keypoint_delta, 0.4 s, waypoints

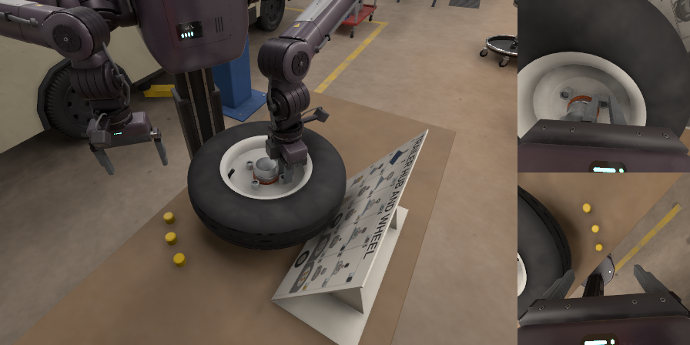R -294 443 480, 0 100 2, -98 1 -21, 110. L 48 507 496, 1 100 0, 36 0 -93, 19. Base. Camera 664, -3 71 71, 100 4 0

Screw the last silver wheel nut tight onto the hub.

R500500500500500500500500500 L500500499489499505512499492 B500500500
